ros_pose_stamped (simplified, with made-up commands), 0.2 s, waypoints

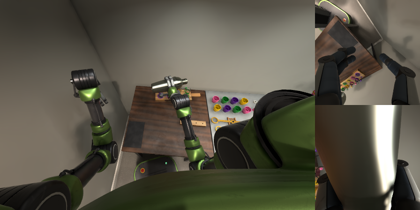R 596 -223 290, 100 0 0, 0 0 100, 35, tips 0 -36 143, 12 16 143, -12 17 143. L 536 199 322, 0 0 -100, 90 43 1, 56, tips 0 37 146, 12 -35 146, -12 -35 146. Base. Head -15 60. Camera 98 -19 885, 48 -13 -87, -27 -96 0
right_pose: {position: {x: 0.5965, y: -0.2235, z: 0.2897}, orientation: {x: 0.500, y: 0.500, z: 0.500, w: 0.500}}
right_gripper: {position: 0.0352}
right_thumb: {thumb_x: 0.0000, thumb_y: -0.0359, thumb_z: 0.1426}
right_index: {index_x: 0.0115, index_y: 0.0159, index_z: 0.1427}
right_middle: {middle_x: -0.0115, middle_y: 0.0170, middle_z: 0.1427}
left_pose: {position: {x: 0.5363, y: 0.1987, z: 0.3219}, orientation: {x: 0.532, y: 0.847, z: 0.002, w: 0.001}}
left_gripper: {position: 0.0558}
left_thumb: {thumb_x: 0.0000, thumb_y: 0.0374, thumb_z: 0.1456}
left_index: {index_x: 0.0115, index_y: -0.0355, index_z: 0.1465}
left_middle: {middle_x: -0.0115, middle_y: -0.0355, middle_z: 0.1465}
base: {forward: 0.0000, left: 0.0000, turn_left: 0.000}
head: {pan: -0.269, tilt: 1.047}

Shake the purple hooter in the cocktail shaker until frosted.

right_pose: {position: {x: 0.5892, y: -0.1472, z: 0.2918}, orientation: {x: 0.462, y: 0.532, z: 0.537, w: 0.464}}
right_gripper: {position: 0.0204}
right_thumb: {thumb_x: 0.0000, thumb_y: -0.0003, thumb_z: 0.1317}
right_index: {index_x: 0.0115, index_y: -0.0094, index_z: 0.1320}
right_middle: {middle_x: -0.0115, middle_y: -0.0111, middle_z: 0.1303}
left_pose: {position: {x: 0.5361, y: 0.1989, z: 0.3220}, orientation: {x: 0.532, y: 0.847, z: 0.002, w: 0.002}}
left_gripper: {position: 0.0559}
left_thumb: {thumb_x: 0.0000, thumb_y: 0.0381, thumb_z: 0.1459}
left_index: {index_x: 0.0115, index_y: -0.0371, index_z: 0.1469}
left_middle: {middle_x: -0.0115, middle_y: -0.0371, middle_z: 0.1469}
base: {forward: 0.0000, left: -0.0001, turn_left: 0.001}
